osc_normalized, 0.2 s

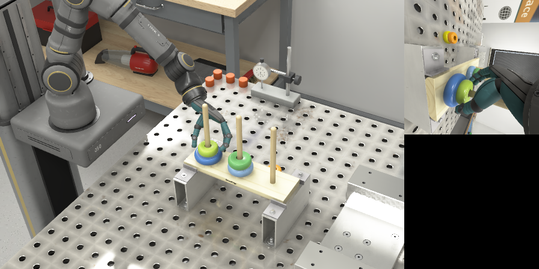R 515 17 159, 19 -68 -71, 96 28 0, 62, tips 13 2 105, 18 77 106, 3 76 105. Base. Camera 1154 -917 1114, -45 63 -63, 84 53 -6

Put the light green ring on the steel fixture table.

[-0.002, -0.001, -0.006, 0.000, 0.000, 0.000, -0.55, 0.000, 0.000, 0.000, 0.000, 0.000, 0.000, 0.000, 0.000, 0.000, 0.000, 0.000, 0.000]
